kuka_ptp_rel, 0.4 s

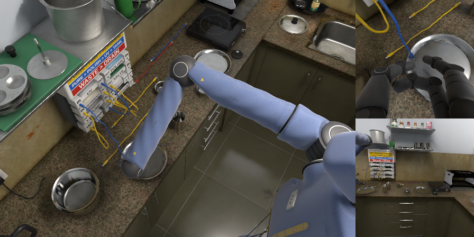R joints 96 18 -130 96 -73 -32 -38, 853 -208 96, 46 -42 -78, -81 -56 -18, 0, tips 0 -10 169, 15 28 178, -15 -25 119. Torso joints 859. Base. Camera 414 370 1502, 17 -53 -83, -95 -30 0

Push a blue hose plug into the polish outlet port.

PTP_REL {A1 -3.33, A2 -1.04, A3 -0.24, A4 -6.03, A5 2.11, A6 -0.53, A7 -6.90}
SET_torso({t1 0.8})
